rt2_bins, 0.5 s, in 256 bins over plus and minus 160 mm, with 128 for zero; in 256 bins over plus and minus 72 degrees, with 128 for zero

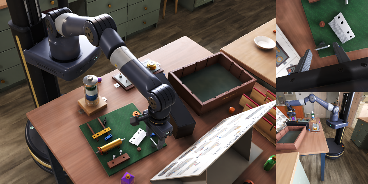R 682 -246 894, 0 0 -100, -90 43 0, 56. Base. Camera 885 -810 1745, -31 62 -72, 87 50 5

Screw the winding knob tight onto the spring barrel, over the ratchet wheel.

0 127 129 116 128 128 128 125 128 128 128
